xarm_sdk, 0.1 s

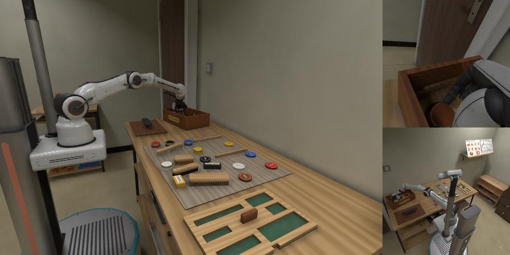R 744 480 44, -22 17 -96, 62 78 0, 30, tips 21 31 177, 21 101 178, 9 64 88, -15 61 80, -31 59 72. Base. Camera 203 -1056 440, 40 87 -29, 91 -41 1
arm.set_servo_cartesian([743.8, 479.5, 43.8, -179.9, -16.2, 141.5])
arm.set_gripper_position(188)
arm.move_thumb(21.0, 31.0, 176.7)
arm.move_index(21.2, 101.0, 178.4)
arm.move_middle(9.4, 63.9, 88.5)
arm.move_ring(-14.7, 60.8, 79.6)
arm.move_little(-31.2, 59.3, 72.3)
base.move(0.0, 0.0, 0.0)

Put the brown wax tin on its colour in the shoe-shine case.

arm.set_servo_cartesian([743.2, 479.7, 43.5, -179.9, -16.2, 141.5])
arm.set_gripper_position(203)
arm.move_thumb(21.0, 29.0, 176.7)
arm.move_index(21.2, 102.9, 178.4)
arm.move_middle(9.4, 64.0, 88.5)
arm.move_ring(-15.1, 61.2, 79.0)
arm.move_little(-30.4, 59.2, 72.4)
